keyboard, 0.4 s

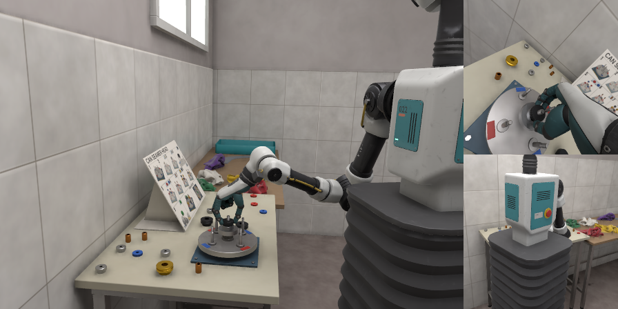R -1 425 1050, 0 100 0, -100 0 6, 27, tips 11 26 124, 24 67 125, 6 67 125, -10 43 57, -22 42 51. Base. Camera 1379, 0 20 98, 100 -2 0

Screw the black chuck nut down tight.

> e32 x17 thumb 1 -6 4 index 1 3 1 middle 0 4 2 ring 0 0 -1
